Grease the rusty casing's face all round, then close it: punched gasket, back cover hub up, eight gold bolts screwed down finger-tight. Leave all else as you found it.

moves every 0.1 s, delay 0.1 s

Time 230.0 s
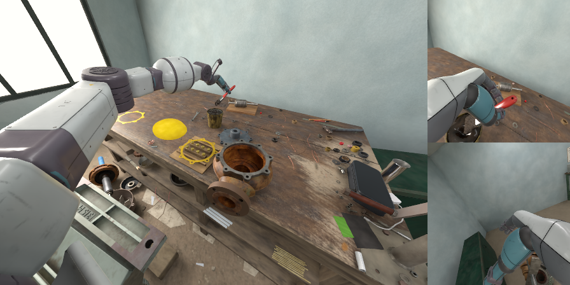C538 R684507273565552554564500423119t521486652i530630654m506630655e629471153 L521576492571569512517500401014t522460652i530426655m506426654e425535363 E532538

L500524506
L501515501
L500506500
hold
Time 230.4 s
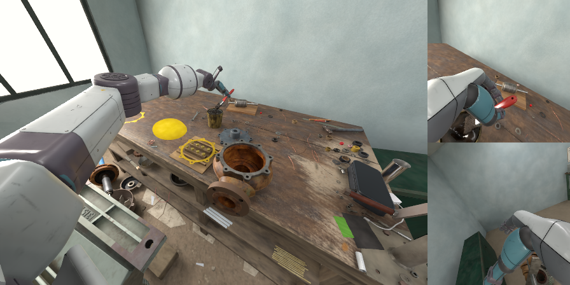C538 R684506273565552554564500423119t521486652i530630654m506630655e629471153 L521583495572568516522500402014t522460652i530426655m506426654e427538364 E532538

hold
hold
L500501500
L500503500
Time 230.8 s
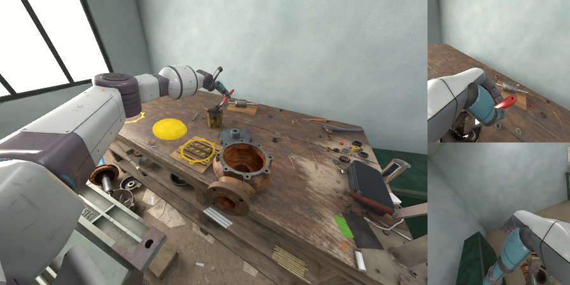C538 R684507273565552555564500423119t521486652i530630654m506630655e629471153 L520583495571568516522500402014t522460652i530426655m506426654e427538364 E532538

L500505500
L501505500t502474491i499520492m500509495
L501505500
L500505500
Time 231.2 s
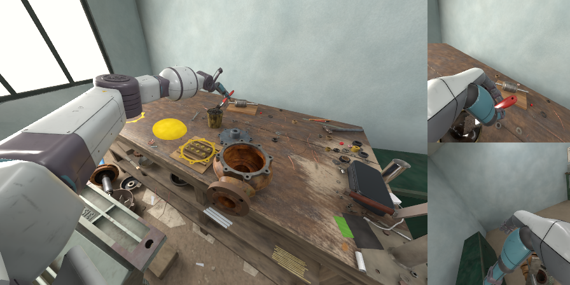C538 R684507273565552555564500423119t521486652i530630654m506630655e629471153 L521585495571568516522500402014t522460653i530426655m506426654e427539364 E532538

L499506500
L499506500e501500501
L500506500e501499500
L500505499
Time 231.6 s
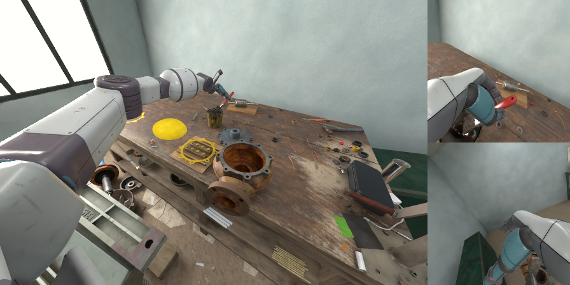C538 R684506273565552555564500423119t521486652i530630654m506630655e629471153 L520588495571568516522500402014t522461653i530426655m506426653e427539364 E532538

L500504500
L500505500
L500505500
L500500500m500507497
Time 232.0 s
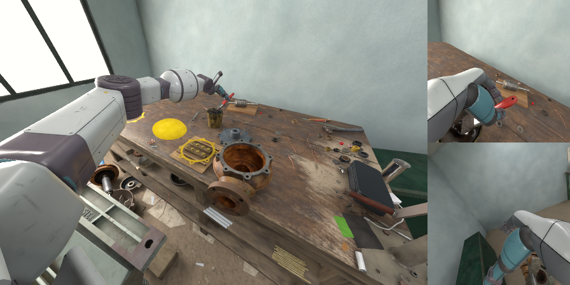C538 R684506273565552555564500423119t521486652i530630654m506630655e628471153 L521589495571568516522500402014t522461653i530427655m506426653e427540364 E532538

hold
hold
hold
hold
hold
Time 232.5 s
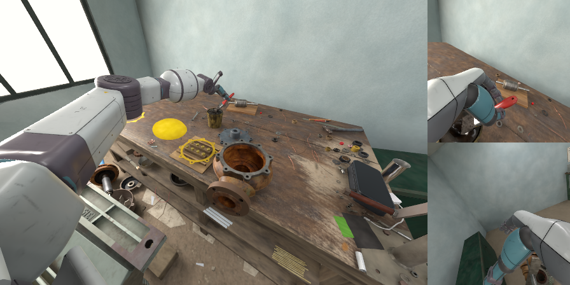C538 R684506273565552555564500423119t521486652i530630654m506630655e628471153 L521589495571568516522500402014t522461653i530427655m506426653e427540364 E532538

L500499500
L499489500
L499477500
L500460499
L501450495500501500500e494477498
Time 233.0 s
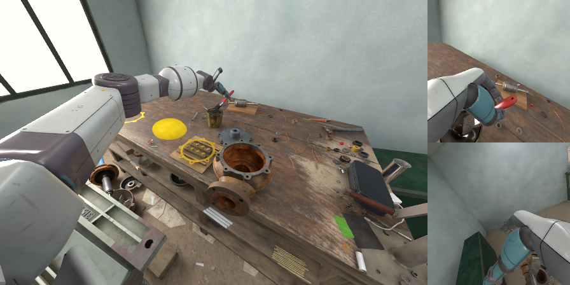C538 R684506273565552555564500423119t521486652i530630654m506630655e629471153 L520580495571568516522500402014t522461653i530427655m506426653e426536363 E532538

L501450483500505501500
L502460468500510501500
L502478456500515501500
L503491449499517500500
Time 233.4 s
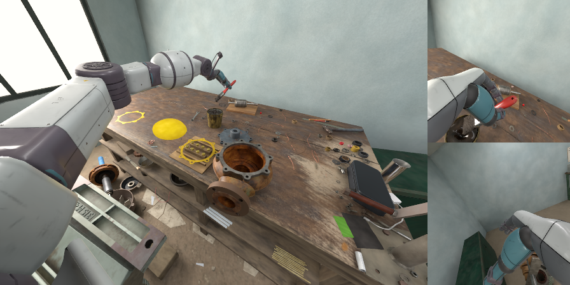C538 R684507273565552555564501423119t521486652i530630654m506630655e628472153 L521564484572569508511501401014t522461653i530427655m506426653e416530361 E532538

L504499445499518500500e463505489
L505500444499519500500e467505489
L505500444500519500500e470506489
L505501443499519500500
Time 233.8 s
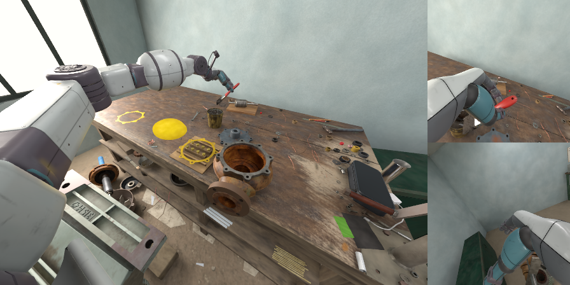C538 R684507273565552555564500423119t521486652i530630654m506630655e629472153 L523564461572569491487501401014t522461653i530427655m506426653e402532357 E532538

L505501444499519500500
L504502444499519500500
L504501445499519500500
L505501444499519501500e485507493
